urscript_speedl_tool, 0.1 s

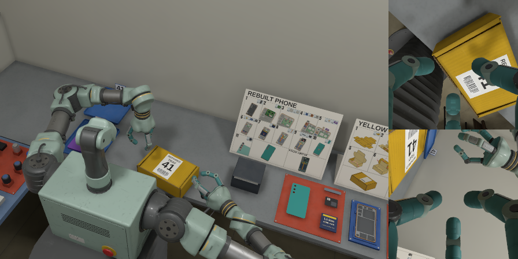R 84 1163 907, -61 5 79, 8 -99 12, 29, tips 0 -23 147, 19 11 146, -20 12 146. L -137 1173 1092, 0 100 0, 53 0 85, 48, tips 0 32 147, 28 -16 146, -27 -16 146. Base. Camera 2151, 4 71 71, 100 -6 0

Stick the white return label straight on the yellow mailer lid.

speedl(in_tool([0.000, 0.000, 0.000, 0.00, 0.00, 0.00]), a=5) # right
rq_move(201) # right
set_thumb([0.000, 0.000, 0.000]) # right
set_index([0.000, 0.000, 0.000]) # right
set_middle([0.000, 0.000, 0.000]) # right
speedl(in_tool([0.000, 0.000, 0.000, 0.00, 0.00, 0.00]), a=5) # left
rq_move(169) # left
set_thumb([0.000, 0.000, 0.000]) # left
set_index([0.000, 0.000, 0.000]) # left
set_middle([0.000, 0.000, 0.000]) # left
set_base([0.000, 0.000, 0.00])
